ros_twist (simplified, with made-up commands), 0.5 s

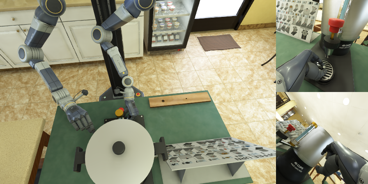R 570 -82 186, 68 41 -61, 40 49 77, 27, tips 15 18 124, 15 76 125, 6 43 74, -10 40 66, -22 39 60. L 482 59 35, 44 -50 -74, -75 -66 1, 2, tips 15 -34 124, 16 -58 126, 6 -44 68, -10 -41 60, -21 -40 54. Base. Camera 830 113 807, -59 4 -81, 10 100 -2

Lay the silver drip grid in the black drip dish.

right_twist: {linear: {x: 0.000, y: 0.000, z: 0.000}, angular: {x: 0.00, y: 0.00, z: 0.00}}
right_gripper: {position: 0.027}
right_thumb: {thumb_x: 0.000, thumb_y: 0.000, thumb_z: 0.000}
right_index: {index_x: 0.000, index_y: 0.000, index_z: 0.000}
right_middle: {middle_x: 0.000, middle_y: 0.000, middle_z: 0.000}
right_ring: {ring_x: 0.000, ring_y: 0.000, ring_z: 0.000}
right_little: {little_x: 0.000, little_y: 0.000, little_z: 0.000}
left_twist: {linear: {x: 0.001, y: 0.000, z: 0.000}, angular: {x: 0.00, y: 0.00, z: -0.17}}
left_gripper: {position: 0.001}
left_thumb: {thumb_x: 0.000, thumb_y: 0.000, thumb_z: 0.000}
left_index: {index_x: 0.000, index_y: 0.000, index_z: 0.000}
left_middle: {middle_x: 0.000, middle_y: 0.000, middle_z: 0.000}
left_ring: {ring_x: 0.000, ring_y: 0.000, ring_z: 0.000}
left_little: {little_x: 0.000, little_y: 0.000, little_z: 0.000}
cmd_vel: {linear: {x: 0.000, y: 0.000}, angular: {z: 0.000}}
